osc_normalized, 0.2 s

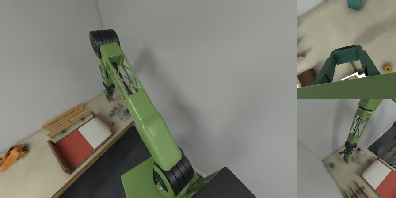R 972 112 114, 42 12 -90, 21 -98 -3, 52. Camera 11 154 882, 63 -36 -68, -50 -87 0

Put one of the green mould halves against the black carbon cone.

[-0.156, -0.116, 0.076, 0.010, 0.029, -0.266, 0.20]
